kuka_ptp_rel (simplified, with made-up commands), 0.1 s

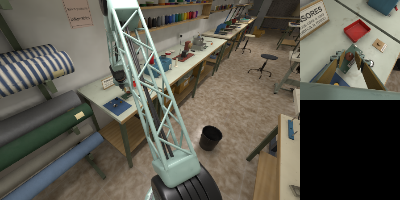R joints 27 46 106 -94 16 -60, 803 -505 937, 29 -46 -84, -84 -54 0, 44. Torso joints 165. Camera 33 142 1607, 48 -61 -62, -79 -62 0

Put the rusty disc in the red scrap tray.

GRIP(32.2)
